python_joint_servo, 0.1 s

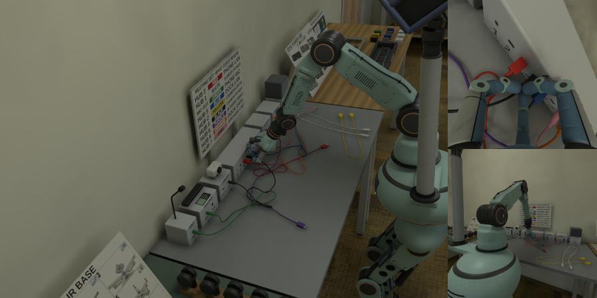R joints 3 45 108 -33 -15 96, 601 4 844, 56 11 -82, 39 -91 14, 4, tips 0 -10 132, 8 4 130, -8 7 132. Torso joints 303. Base. Camera -65 1486 1977, 40 -73 -55, -90 -42 -9
arm.servo_j([0.052, 0.786, 1.881, -0.584, -0.270, 1.684])
arm.gripper.move(0.004)
arm.move_thumb(0.000, -0.010, 0.132)
arm.move_index(0.008, 0.004, 0.130)
arm.move_middle(-0.008, 0.007, 0.132)
torso.move(0.303)
base.move(0.000, 0.000, 0.000)

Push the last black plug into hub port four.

arm.servo_j([0.052, 0.785, 1.882, -0.588, -0.271, 1.687])
arm.gripper.move(0.018)
arm.move_thumb(0.000, -0.018, 0.133)
arm.move_index(0.014, 0.008, 0.133)
arm.move_middle(-0.015, 0.008, 0.132)
